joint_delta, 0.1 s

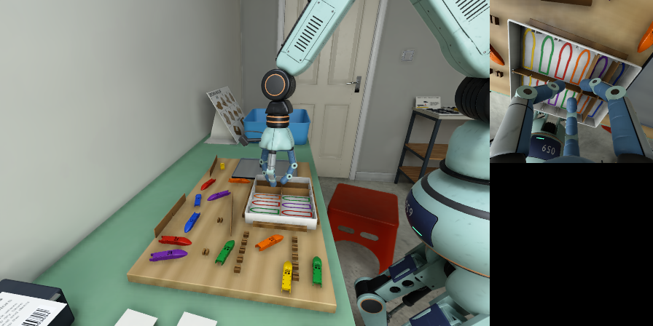R joints 2 26 114 10 33 89, 429 9 887, -1 9 -100, -16 -98 -9, 28, tips 0 -20 146, 20 13 148, -19 12 147. Torso joints 273. Base. Camera 378 592 1181, 21 -90 -39, -97 -22 -2

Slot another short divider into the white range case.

R472521445497534704496t500500500i497497499m501498500 B500500500
